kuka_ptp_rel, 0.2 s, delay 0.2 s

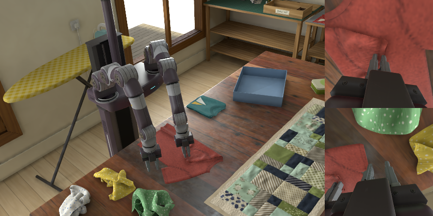R joints 11 57 3 101 0 19 21, 469 -267 77, 1 0 -100, -52 -85 -1, 33. L joints -30 58 33 58 -10 25 2, 497 -46 22, 15 0 -99, -60 -80 -8, 11. Torso joints 784. Base. Camera 1377 -995 1214, -61 56 -56, 72 69 -9

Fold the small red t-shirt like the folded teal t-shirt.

R: PTP_REL {A1 -0.69, A2 1.97, A3 -0.32, A4 -2.39, A5 0.02, A6 0.87, A7 1.47}
L: PTP_REL {A1 -1.00, A2 -2.37, A3 -0.07, A4 1.61, A5 2.23, A6 2.04, A7 2.45}
L: GRIP(23.1)
